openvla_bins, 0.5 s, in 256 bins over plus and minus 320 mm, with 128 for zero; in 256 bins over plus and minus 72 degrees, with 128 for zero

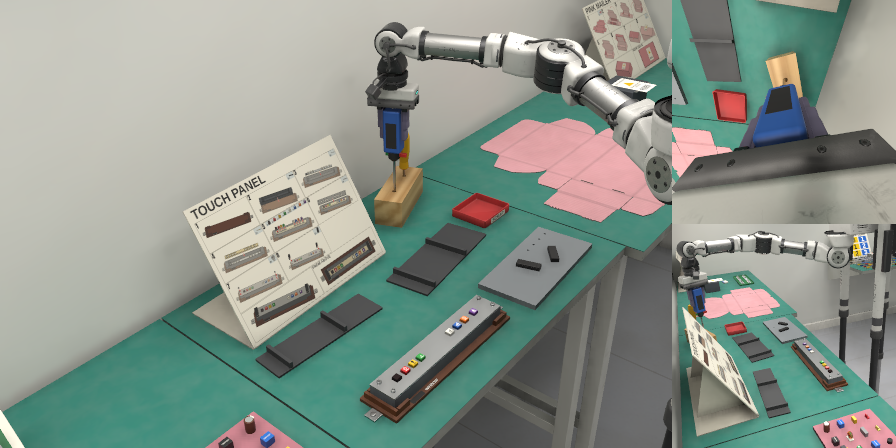R 137 -214 1677, 6 85 52, -93 -14 34, 42. Base. Camera 919, -6 -85 -52

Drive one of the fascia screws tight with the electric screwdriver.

141 138 85 129 135 132 74 128 128 128
